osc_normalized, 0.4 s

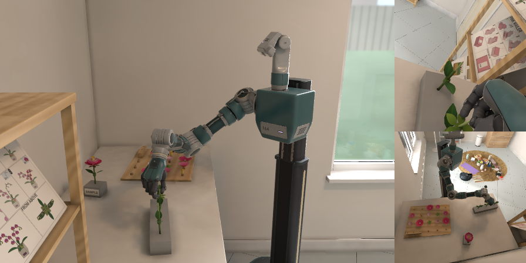R 657 -88 135, -2 7 -100, 90 44 1, 10, tips 17 29 106, 18 65 108, 6 44 73, -10 41 64, -21 39 57. Base. Camera 1376 856 727, -67 -69 -28, -72 69 0

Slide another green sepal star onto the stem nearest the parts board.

[-0.030, -0.047, 0.264, 0.000, 0.000, 0.000, 0.78, 0.000, 0.000, 0.000, 0.000, 0.000, 0.000, 0.000, 0.000, 0.000, 0.001, 0.002, 0.006, -0.003, 0.007, 0.006, 0.000, 0.000, 0.000]
